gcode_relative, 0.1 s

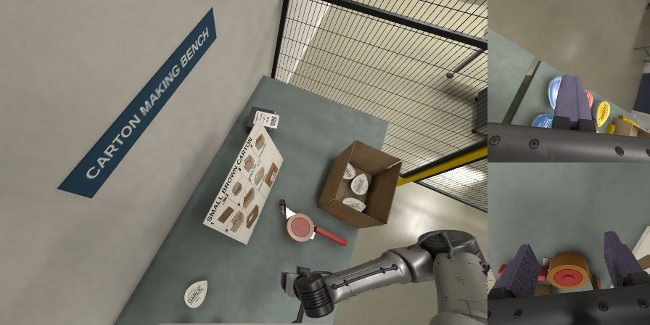R 96 -170 1020, 0 0 -100, 14 99 0, 75. L -361 -82 1097, -45 -58 -68, -88 14 46, 0. Base. Head 0 69. Camera 216 0 1766, 36 0 -93, 0 -100 0

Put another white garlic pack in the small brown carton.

T1 G91 G1 X-21.2 Y15.9 Z-6.7 A0.0 B0.2 C-1.5 S75.2
T2 G91 G1 X0.0 Y0.0 Z0.0 A0.0 B0.0 C0.0 S0.4
